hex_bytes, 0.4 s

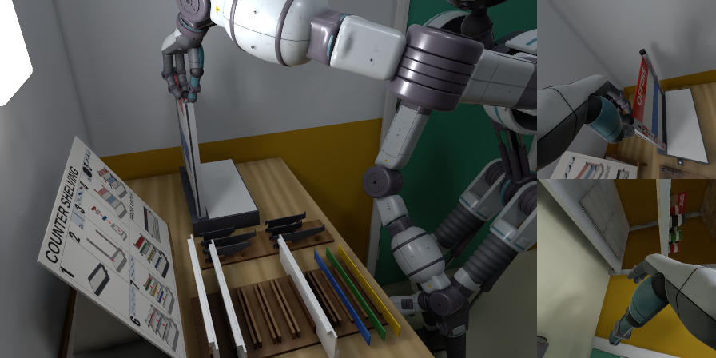R 432 1171 1106, -1 73 68, -100 -3 2, 119, tips 21 -14 152, 30 130 154, 6 130 154. L -204 280 954, -4 100 3, 73 5 -68, 19, tips 21 -37 153, 35 -78 155, 9 -74 154. Base. Camera 1534, -1 48 88, 100 3 0

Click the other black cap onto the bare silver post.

800800800800800800000800800800800800800800800800808805741800800800C257FE80C8007F07E47FF8007AF7FF800800800
